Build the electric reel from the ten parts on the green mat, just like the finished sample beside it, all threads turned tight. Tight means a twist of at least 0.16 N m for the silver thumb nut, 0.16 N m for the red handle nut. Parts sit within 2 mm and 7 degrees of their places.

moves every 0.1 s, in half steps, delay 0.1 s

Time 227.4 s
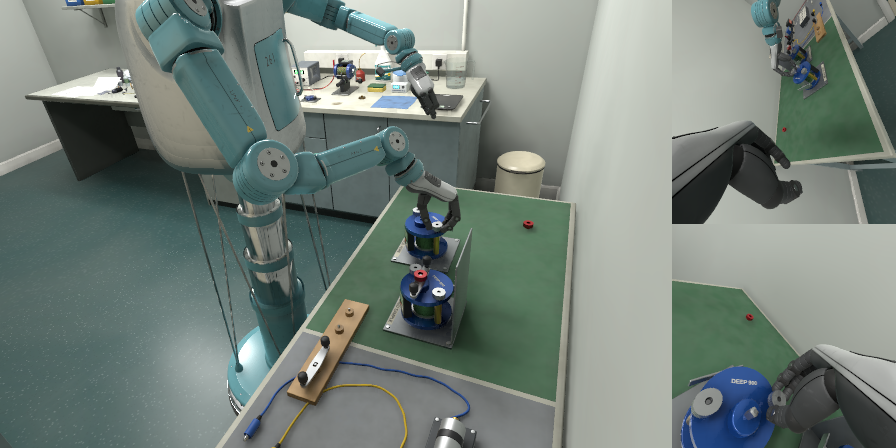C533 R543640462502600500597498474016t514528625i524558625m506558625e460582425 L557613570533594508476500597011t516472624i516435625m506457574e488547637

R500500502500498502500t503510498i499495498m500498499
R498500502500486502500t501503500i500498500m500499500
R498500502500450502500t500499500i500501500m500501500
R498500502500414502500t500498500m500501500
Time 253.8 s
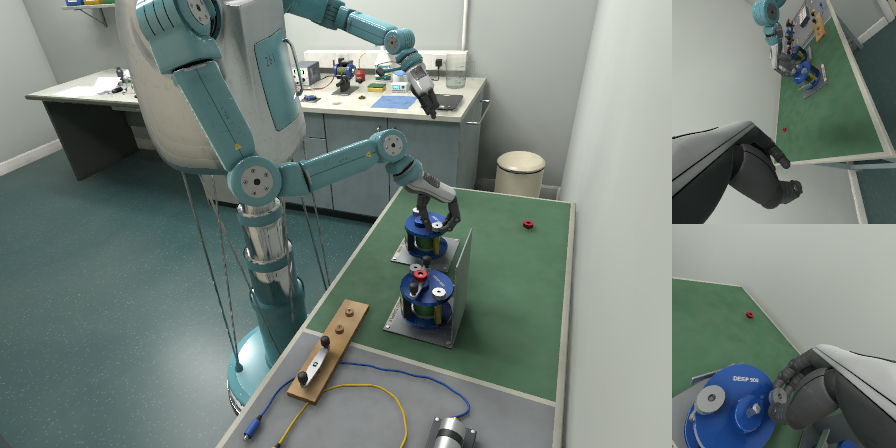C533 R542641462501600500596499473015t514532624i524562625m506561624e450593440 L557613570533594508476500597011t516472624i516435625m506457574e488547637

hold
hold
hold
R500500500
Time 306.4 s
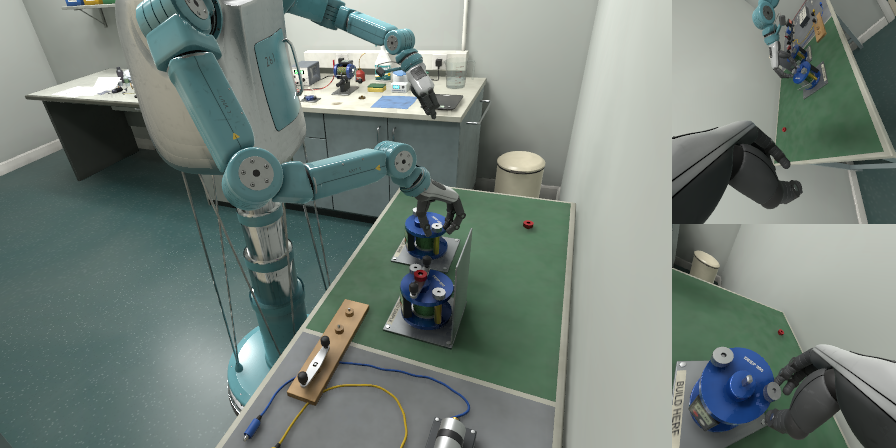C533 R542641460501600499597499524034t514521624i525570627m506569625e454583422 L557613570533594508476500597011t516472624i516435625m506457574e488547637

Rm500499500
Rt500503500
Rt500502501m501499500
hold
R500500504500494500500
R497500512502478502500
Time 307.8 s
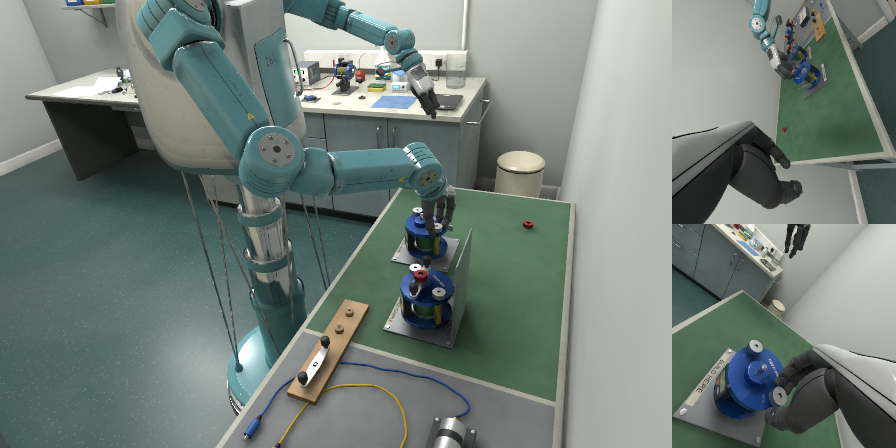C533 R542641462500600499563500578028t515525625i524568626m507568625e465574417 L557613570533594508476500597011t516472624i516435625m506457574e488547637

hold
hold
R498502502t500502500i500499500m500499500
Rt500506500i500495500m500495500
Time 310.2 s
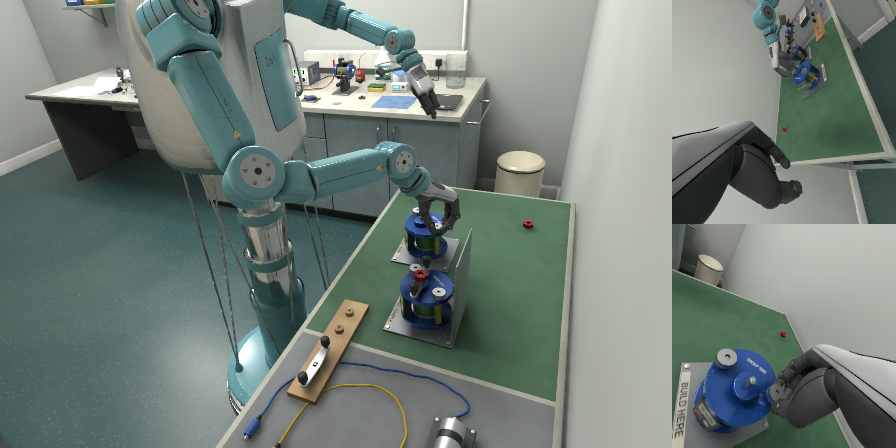C533 R542641460501600500597499525002t510540622i527564626m506551620e455582421 L557613570533594508476500597011t516472624i516435625m506457574e488547637

Rt510532483i491476491m499491496
R498498502500500500500
Ri494476491m499489495
Rt510528484m499486494
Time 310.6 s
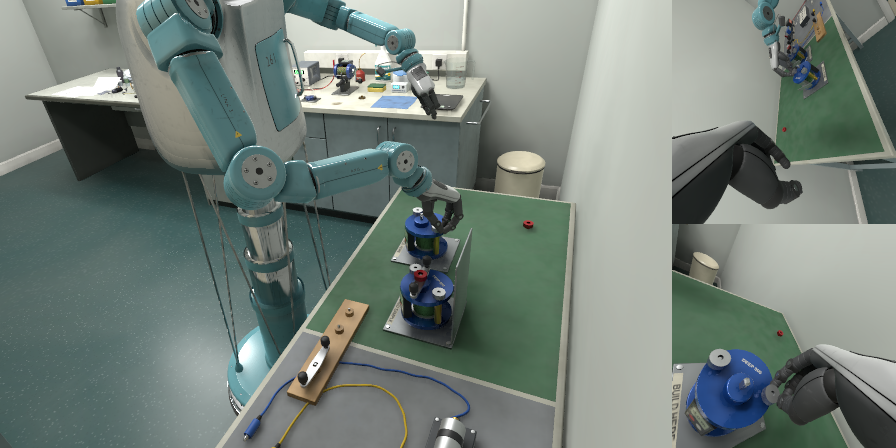C533 R544641460502600500597498524000t512549619i528559625m506555622e455582421 L558613570533594508476500597011t516472624i516435625m506457574e488547637

Ri494478491
Ri501480491m501484492
Rt506522486i499479490
Rt503513492i493479490m500492496
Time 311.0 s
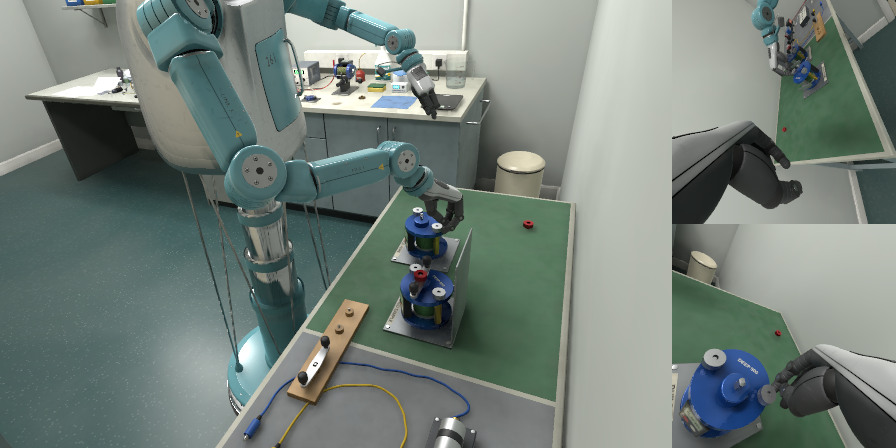C533 R544640459502600499597498524000t516561614i525557625m505544618e455582421 L558613570533594508476500597011t516472624i516435625m506457574e488547637

Ri496479491m500496499
Rt502510492i496479491m500498499
Rt498497499i496488496m500506502
Rt496476506i500502500m500518506
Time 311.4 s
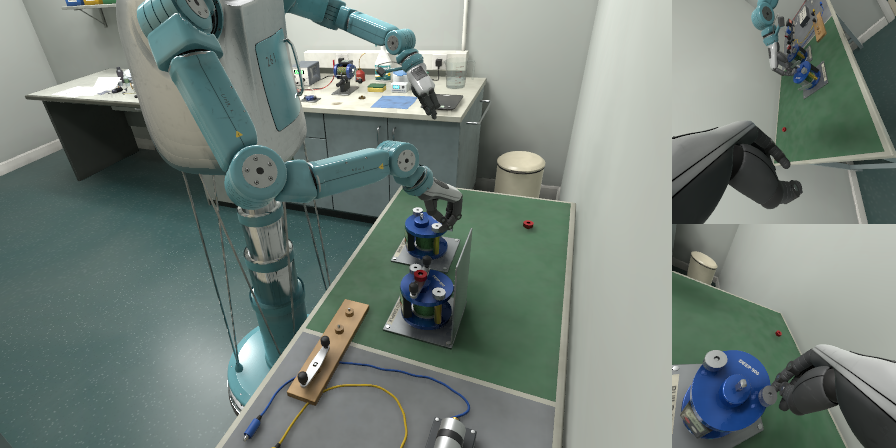C533 R544640460502600499597498523000t517562614i525557626m505542617e455582421 L558613570533594508476500597011t516472624i516435625m506457574e488547637

Rt497464509i501511502m500526508
Ri500512501
R490508503t498469508i499509500m500514503
Rt499472507i499503500
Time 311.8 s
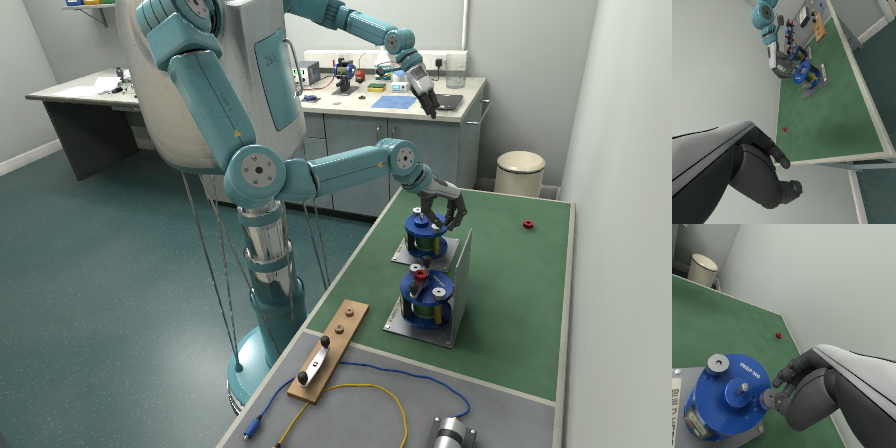C533 R544639461503600500597497524010t515543617i526568627m505567625e455582421 L557613570533594508476500597011t516472624i516435625m506457574e488547637

Rt500472506i499499499m501501500
Rt500471506
Rt501473506
Rt501475506
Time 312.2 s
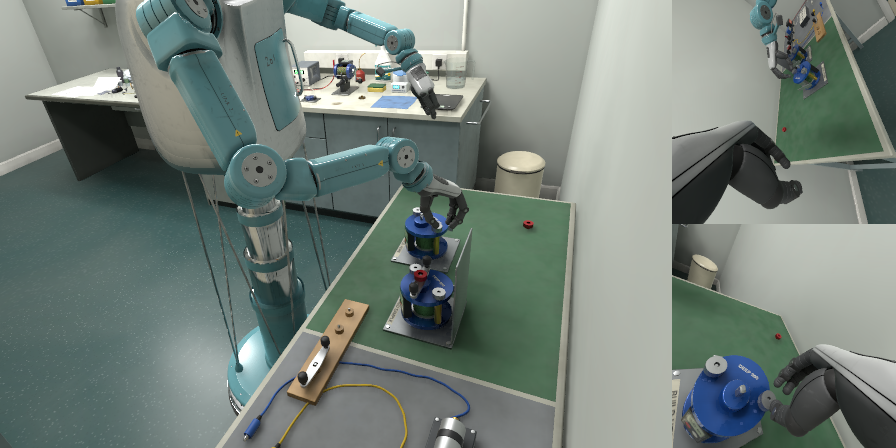C533 R544638461503600500597497524020t515533620i524568626m506569625e456582421 L557613570533594508476500597011t516472624i516435625m506457574e488547637

hold
Rt502477505m500499501
R484520498t502476504i499500499
R487508505499496506500t502475504
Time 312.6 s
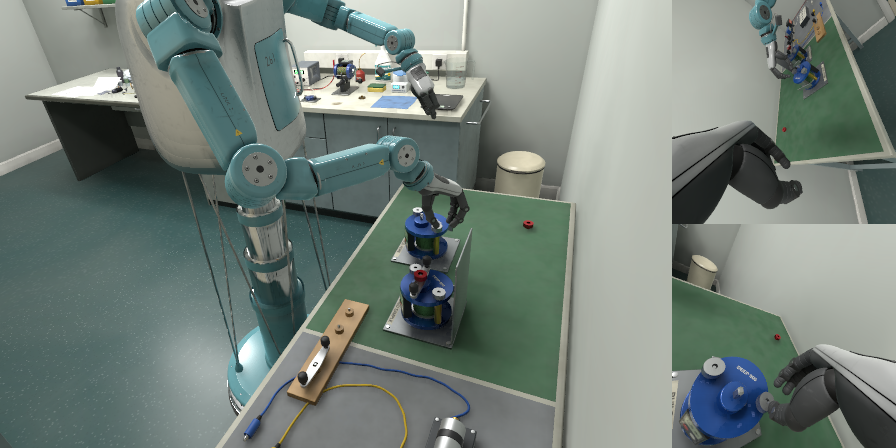C533 R544638461503600500597497524020t516533623i524568626m506569625e456582421 L557613570533594508476500597011t516472624i516435625m506457574e488547637

R489494509499494506500t501473504
R497478508500490500500t499496500
R498476504500482500500t498512498
R496486502500472500500t498515498
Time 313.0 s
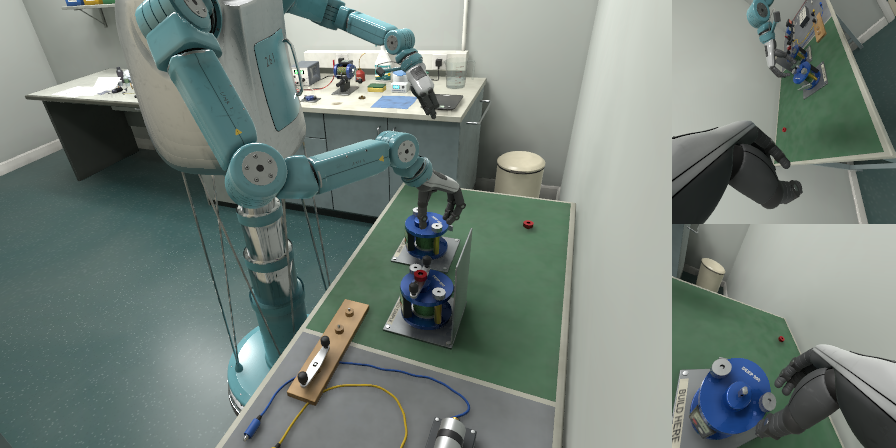C533 R543636462501600500596499530040t516512627i523568625m506568626e456581420 L557613570533594508476500597011t516472624i516435625m506457574e488547637

R496492502500462500500t499510498
R496498502500448500500
R500498500500440500500
R502498498500442500500
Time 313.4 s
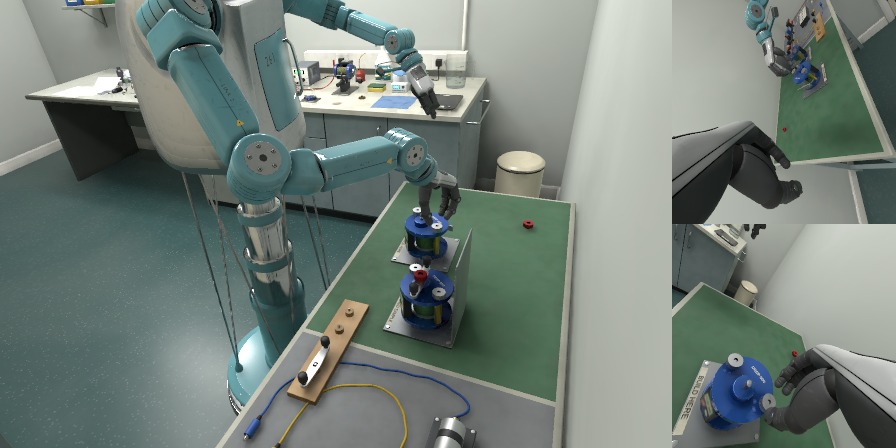C533 R542634462501600500581500558028t515525624i523568625m506568626e459576415 L557613570533594508476500597011t516472624i516435625m506457574e488547637

R500500500500454500500
R500500502500470502500
R500500502500484502500
R500500500500494500500
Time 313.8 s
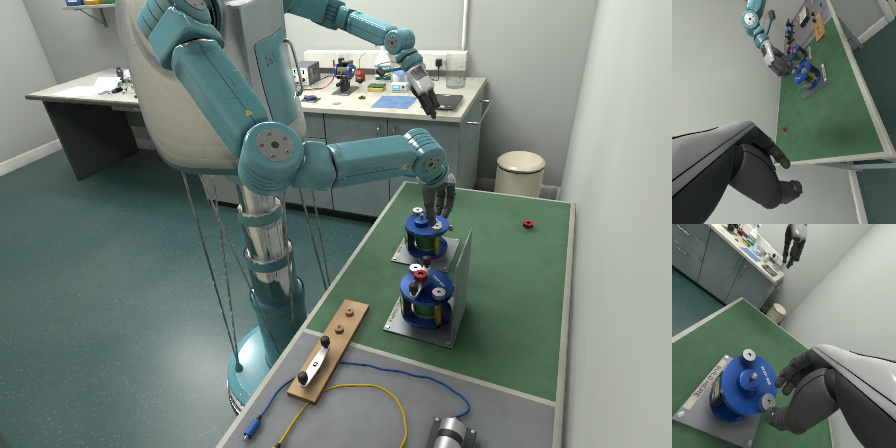C533 R542634462500600500561500579027t515526624i523568625m506568626e465572415 L557613570533594508476500597011t516472624i516435625m506457574e488547637

hold
hold
R500510500
R500522500
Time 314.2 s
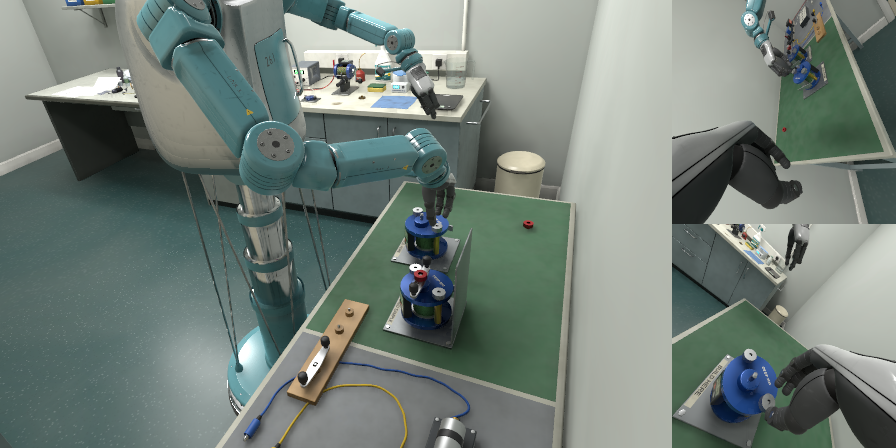C533 R542634462500600500560500580027t515526624i523568625m506568626e465572415 L557613570533594508476500597011t516472624i516435625m506457574e488547637

R500526500
R500524500
R500518500
R500514500
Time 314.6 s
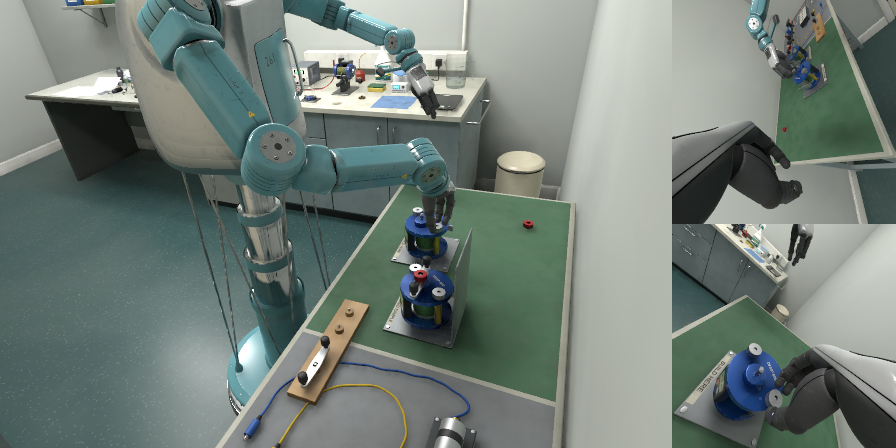C533 R542639462500600500560500580027t515526624i523568625m506568626e465573417 L557613570533594508476500597011t516472624i516435625m506457574e488547637

R500508500
R500506500
hold
hold
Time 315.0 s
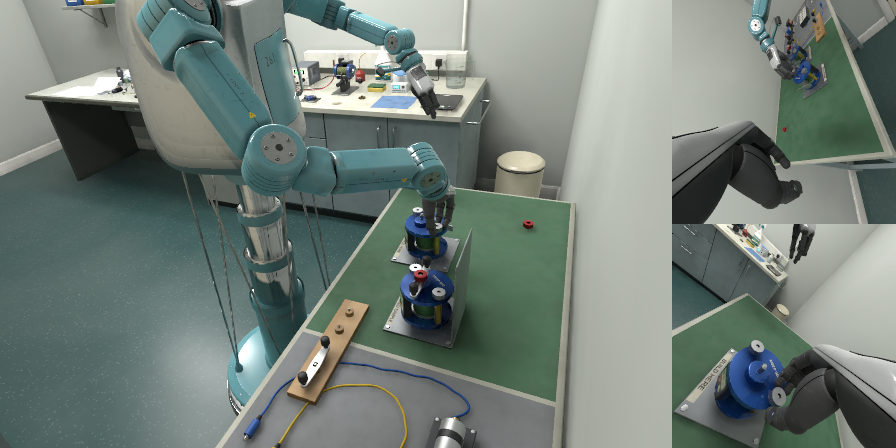C533 R542641462500600500560500580027t515526624i523568625m506568626e465574418 L557613570533594508476500597011t516472624i516435625m506457574e488547637

hold
R498500502t500504500i500496500m500494499
R496500504
Rt500504500i500496500m500495500
Rt500504500i500496500m501500500
Rt500504500i500496500
